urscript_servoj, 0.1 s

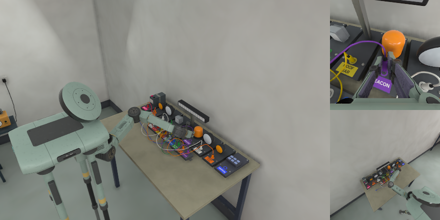R joints -29 103 92 102 130 88 -94, 879 -125 88, 75 26 -60, 33 -94 0, 12. Torso joints 618. Base. Camera -176 -1238 1301, 49 68 -55, 80 -60 -1
servoj([-0.5126, 1.8021, 1.6066, 1.7776, 2.2768, 1.5360, -1.6444])
rq_move(229)
set_torso([0.618])
set_base([0.000, 0.000, 0.0000])

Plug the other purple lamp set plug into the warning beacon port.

servoj([-0.5112, 1.7844, 1.6271, 1.7660, 2.2964, 1.5209, -1.6481])
rq_move(254)
